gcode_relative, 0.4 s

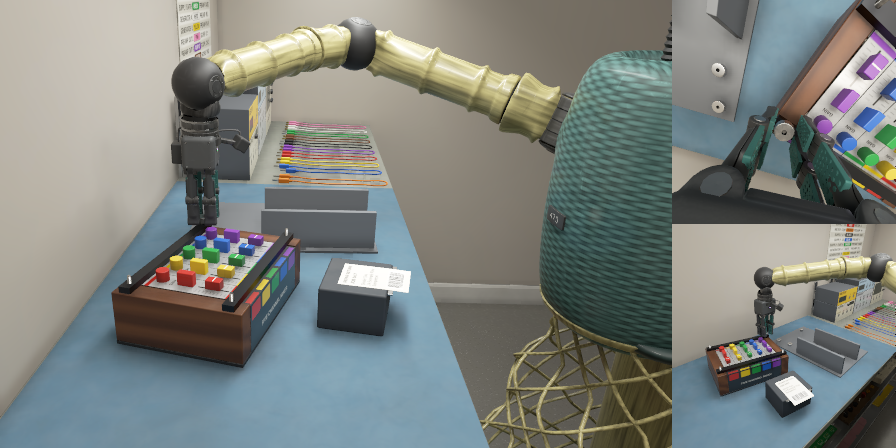R 834 -88 127, 1 0 -100, 2 100 0, 28. Base. Camera 708 902 511, -11 -92 -38, -99 10 4

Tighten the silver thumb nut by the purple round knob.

G91 G1 X-0.1 Y-0.3 Z-0.4 A-0.1 B-0.3 C34.4 S27.6
